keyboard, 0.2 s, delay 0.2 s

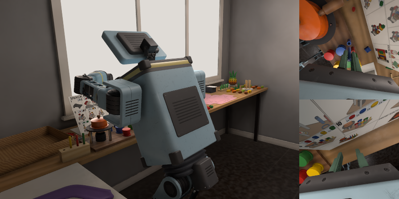R 17 483 1655, 0 100 0, 87 0 50, 40. L -298 394 1506, 1 100 0, -10 0 99, 11. Base. Camera 584, -1 22 97, 100 4 0

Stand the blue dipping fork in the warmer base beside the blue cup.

L> f15 x3
